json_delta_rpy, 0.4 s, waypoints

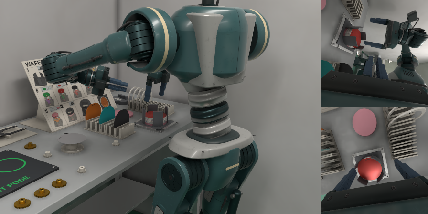R 424 -122 118, 19 6 -98, 34 -94 1, 110. L 433 29 174, -53 -81 -24, -29 -10 95, 12. Base. Camera -782 848 533, 74 -61 -29, -63 -77 4

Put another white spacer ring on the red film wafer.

{"right": {"position": {"x": 101.7, "y": -55.7, "z": 11.4}, "rotation": {"roll": 9.8, "pitch": -24.1, "yaw": -1.7}}, "left": {"position": {"x": -34.1, "y": 45.5, "z": -0.6}, "rotation": {"roll": 9.1, "pitch": -23.3, "yaw": -1.8}}, "base": {"forward": -0.1, "left": 0.0, "turn_left": 0.0}}
